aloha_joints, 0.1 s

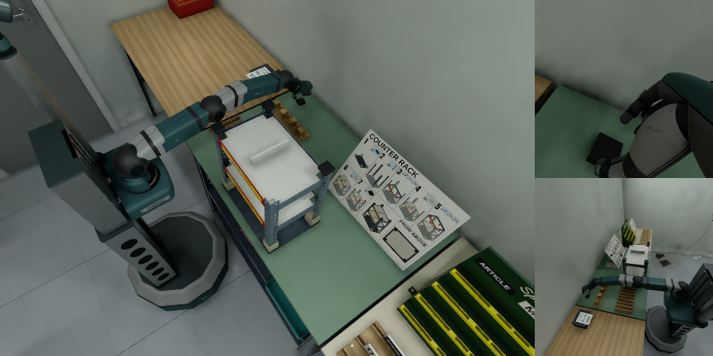R joints -3 77 26 34 22, 891 73 866, 13 23 -96, 97 -24 7, 33, tips 15 13 124, 15 80 126, 7 43 74. Torso joints 577. Base. Camera 89 -775 1908, 31 44 -84, 82 -58 0
[-0.055, 1.350, 0.447, 0.592, 0.381, 0.35, 0.015, 0.013, 0.124, 0.015, 0.080, 0.126, 0.007, 0.043, 0.074, 0.577, 0.000, 0.000, 0.000]

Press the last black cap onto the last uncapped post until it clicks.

[-0.054, 1.371, 0.455, 0.562, 0.380, 0.35, 0.015, 0.013, 0.124, 0.015, 0.080, 0.126, 0.007, 0.043, 0.075, 0.577, 0.000, 0.000, 0.000]
